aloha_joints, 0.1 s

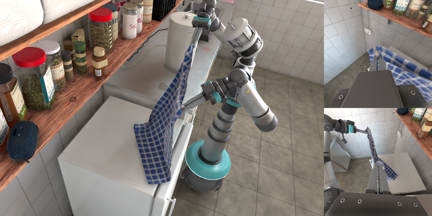R joints 119 -1 -55 75 -69 73 14, 285 241 1385, 1 81 -58, 98 -13 -15, 2. L joints 83 123 -36 105 87 -82 32, 210 598 1304, 67 50 -55, 68 -72 16, 3. Torso joints 251. Camera 116 1299 1926, 18 -72 -67, -93 -35 12
[1.444, 2.155, -0.628, 1.832, 1.515, -1.430, 0.554, 0.03, 2.070, -0.009, -0.965, 1.309, -1.197, 1.270, 0.249, 0.02, 0.251]

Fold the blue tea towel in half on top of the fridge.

[1.411, 2.111, -0.483, 1.729, 1.484, -1.442, 0.428, 0.00, 2.125, -0.030, -0.908, 1.250, -1.124, 1.314, 0.289, 0.00, 0.251]
